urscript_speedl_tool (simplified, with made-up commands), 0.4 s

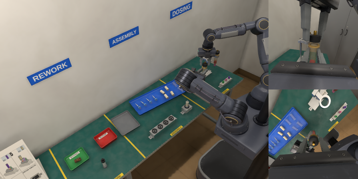R 420 918 1227, 0 100 0, 99 0 -11, 43. L 422 974 1226, 70 1 71, 71 0 -70, 24. Base. Camera 1985, -6 67 74, 100 10 0

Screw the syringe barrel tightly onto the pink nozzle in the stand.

right: speedl(in_tool([-0.001, -0.002, 0.000, 0.00, 0.00, -2.25]), a=5)
right: rq_move(156)
left: speedl(in_tool([0.000, 0.000, 0.000, 0.00, 0.00, 0.00]), a=5)
left: rq_move(217)
set_base([0.000, 0.000, 0.000])
